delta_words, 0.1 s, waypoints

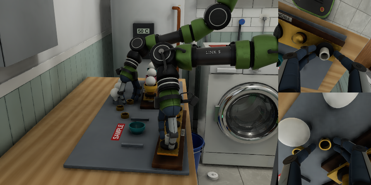R -49 436 1167, 0 100 0, 68 0 73, 45, tips 0 -31 145, 12 31 146, -12 31 146. L 80 395 717, 0 100 0, 14 0 -99, 45, tips 0 32 145, 12 -30 146, -12 -30 146. Base. Camera 470, 0 33 94, 100 1 0

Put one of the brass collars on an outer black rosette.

R right 1 down 2 tipaway 0 open 1t500499500i500500500m500500500 L right 1 up 1 tipaway 0 open 2t500502500i500499500m500499500 B500500500
